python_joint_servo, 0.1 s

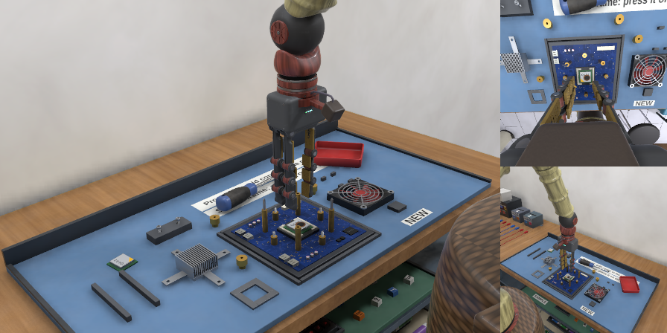R joints -17 8 37 106 2 28 3, 469 135 107, 0 1 -100, 22 -98 -1, 38. Torso joints 253. Camera -304 622 596, 80 -41 -43, -48 -88 -4
arm.servo_j([-0.289, 0.148, 0.652, 1.852, 0.029, 0.480, 0.044])
arm.gripper.move(0.038)
torso.move(0.253)

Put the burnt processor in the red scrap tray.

arm.servo_j([-0.286, 0.191, 0.676, 1.831, 0.009, 0.430, 0.057])
